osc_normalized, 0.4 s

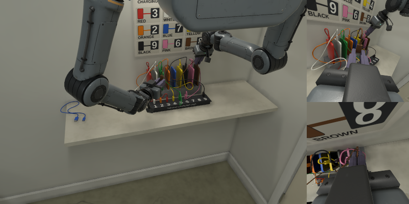R 560 -243 972, 51 0 -86, -1 -100 0, 6. L 400 24 962, 70 -71 0, -71 -70 0, 15. Base. Camera -553 337 1514, 80 -23 -56, -27 -96 1

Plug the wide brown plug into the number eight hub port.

[-0.003, 0.003, 0.000, -0.006, 0.005, 0.001, 0.60, 0.000, 0.000, 0.000, 0.000, 0.000, 0.000, 1.00, 0.000, 0.000, 0.000]
